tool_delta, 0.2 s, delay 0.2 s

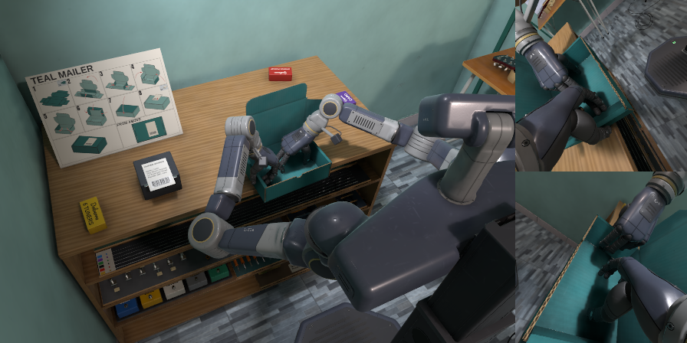R 128 993 911, -1 100 0, -93 0 -35, 69, tips 15 5 124, 24 88 125, 6 90 125, -9 41 65, -21 39 58. L 19 970 828, -23 97 -11, -86 -25 -44, 29, tips 15 -24 125, 24 -68 125, 6 -68 125, -10 -40 66, -21 -39 60. Base. Camera 1839, 1 75 66, 100 -1 0

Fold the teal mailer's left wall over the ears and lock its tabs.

R500497512503501500499t500501500i500501500m500499501r500500500l500500500 L499503505498499507481t501492498i500503499m500503499r500500499l500500499 B500500500
